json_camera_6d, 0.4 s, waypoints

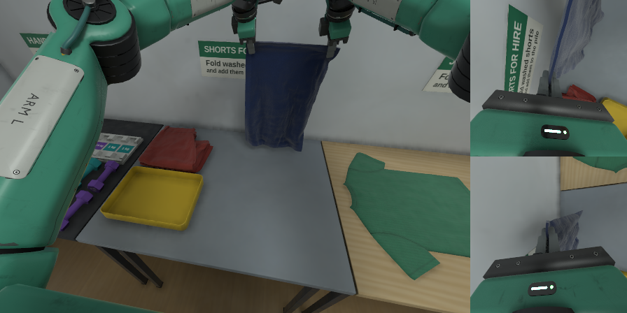R 311 -343 631, 24 35 90, -3 94 -35, 3. L 57 -371 659, 21 27 94, -5 96 -27, 3. Base. Head 9 43. Camera 1453, 0 -73 -69
{"right": {"position": [0.311, -0.343, 0.631], "rotation": [0.969, -0.055, -0.240, -0.034, 0.935, -0.353], "gripper": 0.003}, "left": {"position": [0.057, -0.371, 0.659], "rotation": [0.976, -0.009, -0.218, -0.050, 0.963, -0.266], "gripper": 0.003}, "base": [0.000, 0.000, 0.000], "head": [0.149, 0.753]}

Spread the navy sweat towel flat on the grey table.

{"right": {"position": [0.314, -0.340, 0.630], "rotation": [0.968, -0.055, -0.246, -0.036, 0.936, -0.349], "gripper": 0.000}, "left": {"position": [0.053, -0.369, 0.659], "rotation": [0.977, -0.010, -0.213, -0.048, 0.964, -0.263], "gripper": 0.000}, "base": [0.000, 0.000, 0.000], "head": [0.149, 0.754]}
